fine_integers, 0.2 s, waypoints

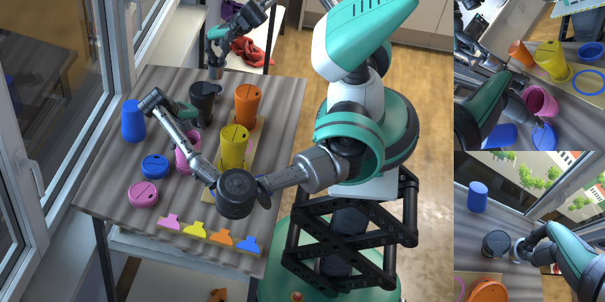R 478 -152 221, 0 -1 -100, 95 -30 0, 4, tips 16 36 124, 24 55 125, 7 56 125, -10 43 56, -22 42 51. L 495 114 141, 0 -5 -100, 49 87 -4, 96, tips 15 8 124, 24 -105 125, 6 -105 125, -10 -40 62, -22 -39 57. Base. Camera 173 1259 1333, 12 -68 -72, -97 -23 5
47761,-15191,22104,25323,18544,-87,411,1612,3629,12393,2440,5475,12524,672,5605,12527,-993,4261,5590,-2193,4221,5091,49496,11373,14054,7840,30286,-738,9600,1488,838,12403,2379,-10454,12474,639,-10512,12543,-991,-4023,6232,-2181,-3869,5746,0,0,0

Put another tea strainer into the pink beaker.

48229,-9641,22665,24019,20235,-35,0,1713,4679,12043,2296,4966,12339,572,5005,12227,-1005,4281,5577,-2157,4222,5078,50717,13207,15731,4529,31032,-696,9600,1551,1024,12373,2376,-10421,12434,639,-10554,12540,-991,-4024,6434,-2112,-3889,5930,2,0,0
